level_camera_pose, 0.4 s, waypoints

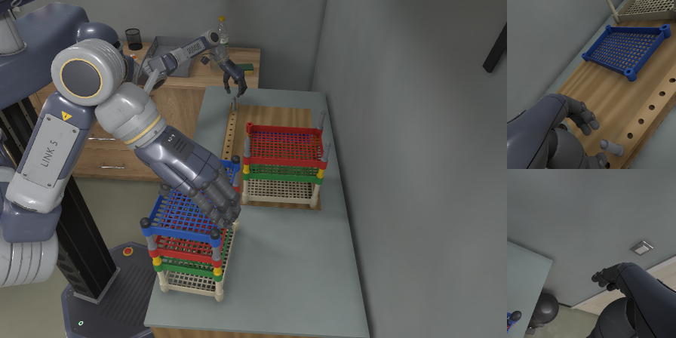R -71 420 348, 0 100 0, 95 0 -30, 96, tips 15 -12 123, 21 106 124, 4 106 125, -13 107 122, -28 104 102. L -54 832 1301, 0 100 -1, -92 0 39, 32, tips 15 -23 124, 24 -70 125, 6 -70 125, -10 -40 66, -21 -39 60. Base. Camera 945, 3 71 71, 100 -4 0
R482605337500600500595500470096t500500500i500500500m500500500r500500500l500500500 L487708575500600499408500539032t500500500i500500500m500500500r500500500l500500500 B500500500

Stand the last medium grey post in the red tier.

L487710575500600499408500538023t500495500i500504500m500505500
